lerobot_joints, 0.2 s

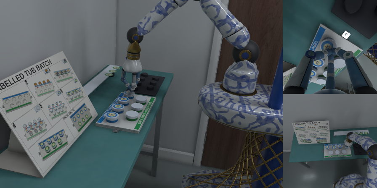R joints 10 39 18 100 -17 42 -160, 548 25 62, 4 -1 -100, -100 6 -4, 0, tips 0 -3 143, 5 6 146, -4 6 146. Torso joints 500. Base. Camera 308 1246 578, 14 -91 -40, -98 -18 6
{"j1.pos": 10.2, "j2.pos": 38.6, "j3.pos": 17.9, "j4.pos": 99.9, "j5.pos": -17.3, "j6.pos": 42.1, "j7.pos": -160.0, "grip.pos": 0, "thumb_x.pos": 0.0, "thumb_y.pos": -3.0, "thumb_z.pos": 143.0, "index_x.pos": 5.4, "index_y.pos": 6.0, "index_z.pos": 146.4, "middle_x.pos": -4.1, "middle_y.pos": 6.2, "middle_z.pos": 146.4, "t1.pos": 500.1, "forward.pos": 0.0, "left.pos": 0.0, "turn_left.pos": 0.0}

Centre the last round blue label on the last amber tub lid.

{"j1.pos": 10.1, "j2.pos": 40.6, "j3.pos": 18.0, "j4.pos": 96.8, "j5.pos": -16.7, "j6.pos": 45.8, "j7.pos": -160.3, "grip.pos": 30, "thumb_x.pos": 0.0, "thumb_y.pos": 19.3, "thumb_z.pos": 125.4, "index_x.pos": -28.8, "index_y.pos": -16.7, "index_z.pos": 110.8, "middle_x.pos": 30.3, "middle_y.pos": -16.9, "middle_z.pos": 110.7, "t1.pos": 500.1, "forward.pos": -0.2, "left.pos": 0.0, "turn_left.pos": 0.0}
